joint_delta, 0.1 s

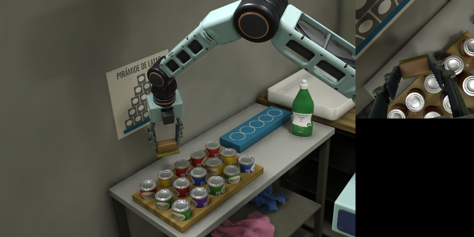R joints -27 48 -25 84 6 37 44, 669 44 119, 27 -21 -94, -60 -80 0, 63. Torso joints 329. Camera -126 871 795, 59 -66 -47, -78 -62 -9

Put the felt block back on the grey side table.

R596485588521483436315487
